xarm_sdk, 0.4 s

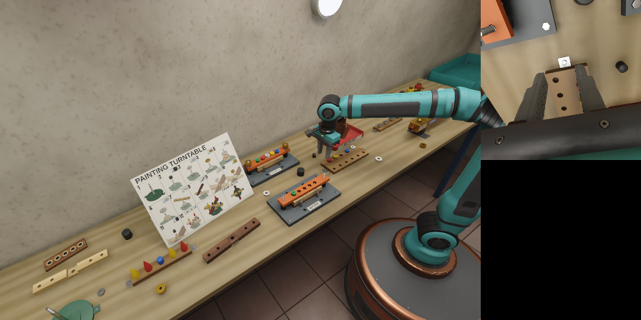R 76 523 121, -1 0 -100, 61 79 0, 35. Base. Camera -840 478 840, 69 34 -64, 36 -93 -11
arm.set_servo_cartesian([76.4, 523.5, 121.0, -179.8, -0.4, 142.4])
arm.set_gripper_position(268)
base.move(0.0, 0.0, 0.0)

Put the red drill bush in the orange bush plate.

arm.set_servo_cartesian([149.8, 497.9, 80.6, -180.1, 0.0, 142.3])
